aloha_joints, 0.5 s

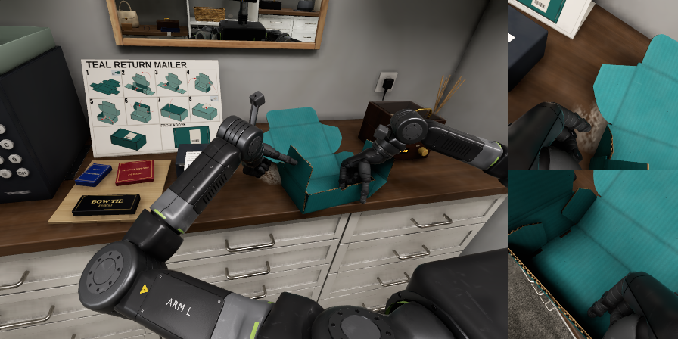R joints 90 37 -74 102 90 -76 44, 459 -50 28, -43 18 -88, 82 48 -31, 35, tips 16 10 127, 16 75 129, 7 45 63, -10 43 56, -22 42 51. L joints 71 52 -46 112 73 -73 109, 536 144 96, 11 -84 -53, -77 -41 49, 65, tips 18 8 123, 15 -101 125, 6 -44 74, -10 -40 66, -21 -39 60. Torso joints 215. Base. Camera -15 356 485, 79 -21 -58, -22 -97 6
[1.240, 0.908, -0.811, 1.949, 1.267, -1.281, 1.906, 0.68, 0.018, 0.008, 0.123, 0.015, -0.101, 0.125, 0.006, -0.044, 0.074, -0.010, -0.040, 0.066, -0.021, -0.039, 0.060, 1.567, 0.647, -1.288, 1.786, 1.575, -1.325, 0.768, 0.37, 0.016, 0.010, 0.127, 0.016, 0.075, 0.129, 0.007, 0.045, 0.063, -0.010, 0.043, 0.056, -0.022, 0.042, 0.051, 0.215, 0.000, 0.000, 0.000]

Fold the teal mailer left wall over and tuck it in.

[1.204, 0.803, -0.784, 1.649, 1.519, -1.291, 1.654, 0.68, 0.019, 0.007, 0.123, 0.015, -0.106, 0.124, 0.006, -0.044, 0.075, -0.010, -0.040, 0.067, -0.021, -0.039, 0.059, 1.556, 0.640, -1.301, 1.776, 1.584, -1.337, 0.763, 0.37, 0.015, 0.011, 0.127, 0.016, 0.082, 0.128, 0.007, 0.044, 0.063, -0.011, 0.042, 0.056, -0.021, 0.041, 0.051, 0.214, 0.000, 0.000, 0.000]
